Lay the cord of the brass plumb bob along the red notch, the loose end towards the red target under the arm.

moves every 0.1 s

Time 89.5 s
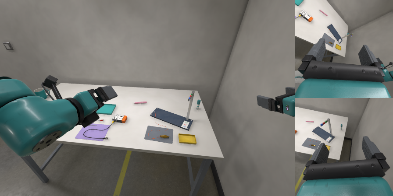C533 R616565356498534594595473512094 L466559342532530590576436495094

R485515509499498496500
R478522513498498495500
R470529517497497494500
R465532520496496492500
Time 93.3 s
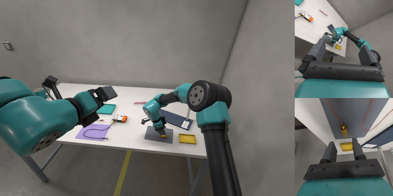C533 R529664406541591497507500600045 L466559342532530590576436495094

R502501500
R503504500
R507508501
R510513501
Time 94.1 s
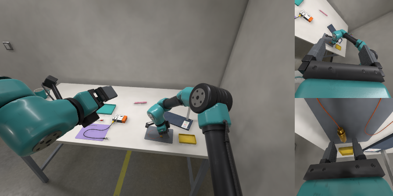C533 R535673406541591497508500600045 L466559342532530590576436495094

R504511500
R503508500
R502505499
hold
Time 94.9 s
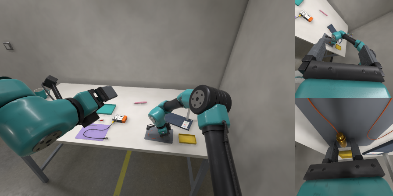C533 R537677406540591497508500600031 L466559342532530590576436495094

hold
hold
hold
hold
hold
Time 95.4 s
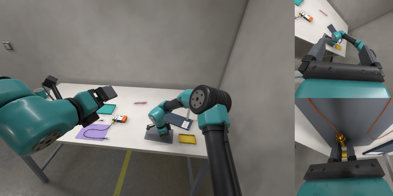C533 R537677406540591497508500600017 L466559342532530590576436495094

R500496500
R500491499500501500500
R501486498502504500500
R501482497505507501500
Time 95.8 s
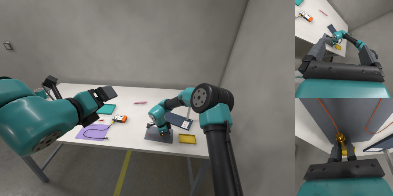C533 R537673405540592497512497599017 L466559342532530590576436495094

R502476495507510502500
R503470495509513502500
R505467494510515502500
R506465493510515502500
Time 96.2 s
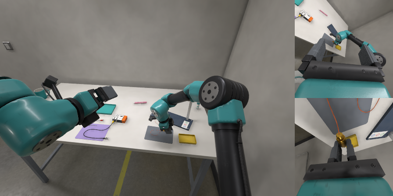C533 R539659403537593503532484593017 L466559342532530590576436494094

R507463493510515503500
R507462494510515503500
R509462494510515502500
R509463494510515502500
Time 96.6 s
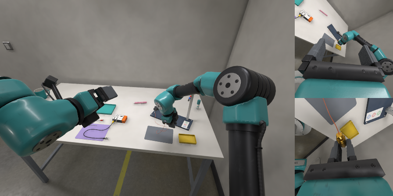C533 R542643400535593509553472580017 L466559342532530590576436494094

R510464496510516502500
R511463496510516502500
R511463497510515502500
R512464497510515502500
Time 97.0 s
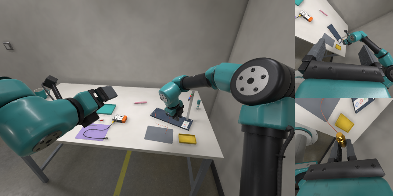C533 R547627398534593516571463560017 L466559342532530590576435494094

R513465499510516503500
R513467500510515503500
R513467501510515502500
R514467502510515502500
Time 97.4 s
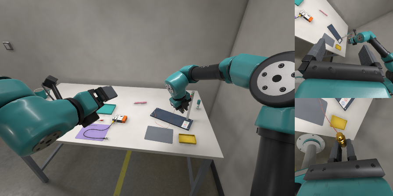C533 R553612398535591521584459535017 L466559342532530590576436494094

R515469503510515502500
R515471505510516502500
R515474507510516502500
R516475508511515502500
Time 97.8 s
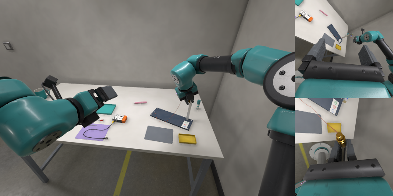C533 R559599401537589527591459508017 L466559342532530590576436495094

R517477509511515501500
R518478512510515502500
R518482514510515502500
R519484516511515502500
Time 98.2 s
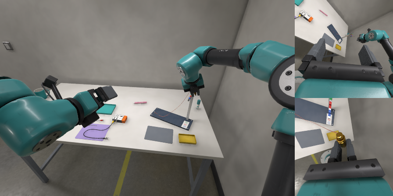C533 R568590406541585532591463480017 L466559342532530590576436495094

R520488519511515502500
R521491521510515502500
R520495523510515502500
R519499523509514501500
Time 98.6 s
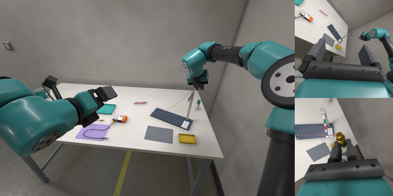C533 R576587416546582534584472455017 L466559342532530590576436495094

R517502521508511501500
R514504519507509501500
R510503514504506501500
R505503508502503500500
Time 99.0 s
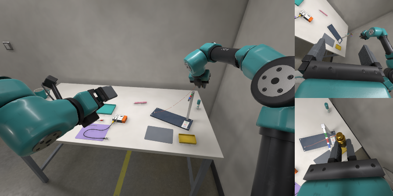C533 R582588423549580535579477443017 L466559342532530590576436495094

R503501503
hold
hold
hold
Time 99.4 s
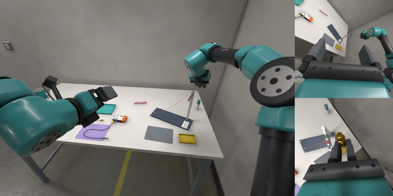C533 R583589423549580535578477442017 L466559342532530590576436495094

hold
hold
hold
hold
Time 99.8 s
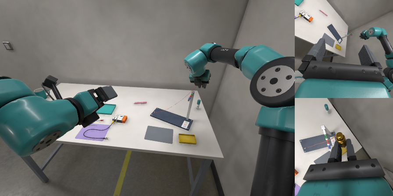C533 R582589423549580535578477442017 L466559342532530590576436495094

hold
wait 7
R500500500
R503502498
R507504495
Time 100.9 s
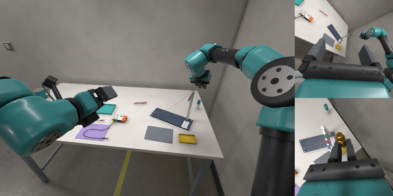C533 R583589423549580535578477442017 L466559342532530590576436495094

R513507490
R517509486
R518513487
R517515489
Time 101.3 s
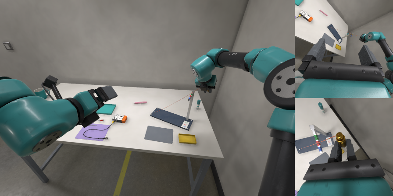C533 R590594417549580535578477442017 L466559342532530590576435494094

R515517490
R514517491
R514518492
R514519492501500500500
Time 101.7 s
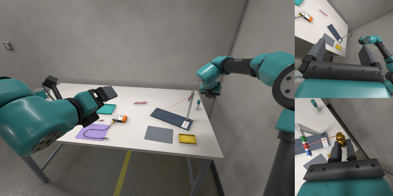C533 R597602414549580535578477442017 L466559342532530590576435494094

R514523492502500500500
R514528493503500499500
R512536495505500499500
R510543497507500498500
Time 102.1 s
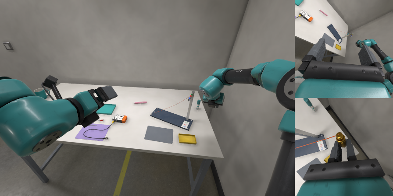C533 R603616411550577540578480441017 L466559342532530590576436494094

R506548501509499498500
R500549504510499497500
R493550508511499497500
R487548513512498497500
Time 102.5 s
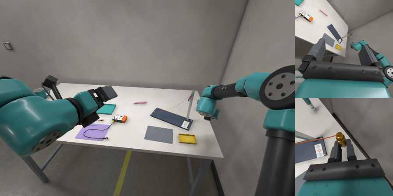C533 R602638413552568552579486440017 L466559342532530590576436495094

R482546516513498496500
R478543519513499496500
R472539522513499497500
R470534523512499497500
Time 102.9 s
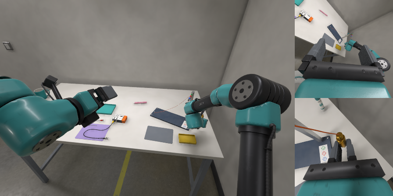C533 R592657422553555565580494440017 L466559342532530590576436495094

R466528525511499497500
R466520524510499497500
R468513521507499498500
R474507517505499498500
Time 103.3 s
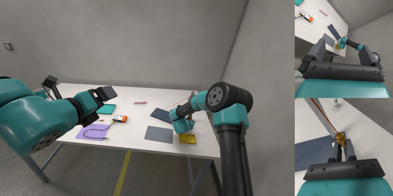C533 R578665432554545572580499440017 L466559342532530590576436495094

R483503512503500499500
R489501507502500500500
hold
hold
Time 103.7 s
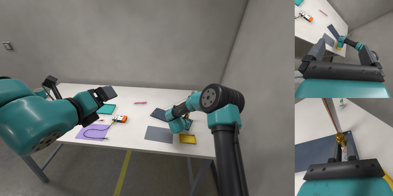C533 R574665435554543573580500440017 L466559342532530590576436495094

R500500500
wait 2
R499501500
hold
R499501501
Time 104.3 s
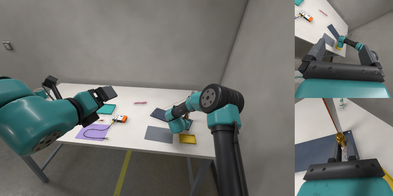C533 R574666435554543573580500440017 L466559342532530590576436495094

R500501501500500500528
R500501500
hold
hold
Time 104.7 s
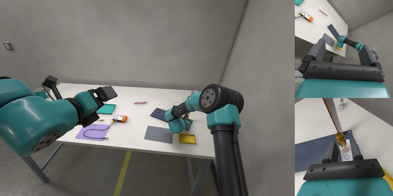C533 R573666435554543573580500440041 L466559342532530590576436495094

hold
hold
hold
R497500497
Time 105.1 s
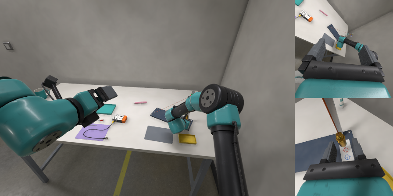C533 R573666435554543573580500440045 L466559342532530590576436495094

R494499493
R490498486
R485497479
R478494471498500501500
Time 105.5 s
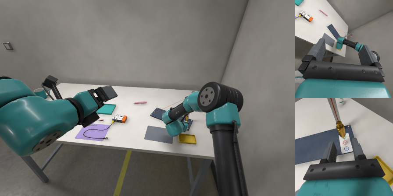C533 R568665427554543573580500441045 L466559342532530590576436495094

R475490466497500502500
R474486465495500503500
R475484466494500504500
R479483472495500504500
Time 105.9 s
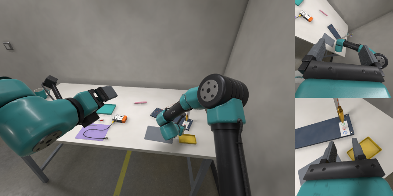C533 R556659412551551570581500441045 L466559342532530590576436495094

R485485479496501503500
R490489486
R494493492499500501500
R498497497
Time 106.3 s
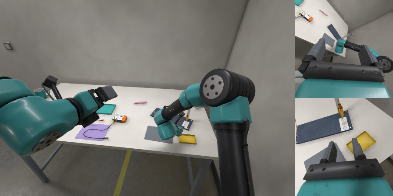C533 R552654406550554568580500441045 L466559342532530590576436495094

hold
R500500500
hold
hold
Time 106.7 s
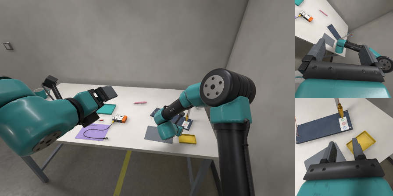C533 R552654406550554568580500441045 L466559342532530590576436495094

hold
hold
hold
hold
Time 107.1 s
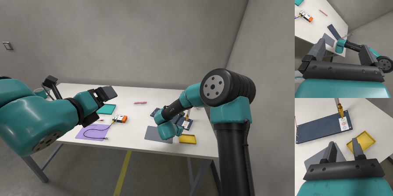C533 R552654406550554568580500441045 L466559342532530590576436495094

done
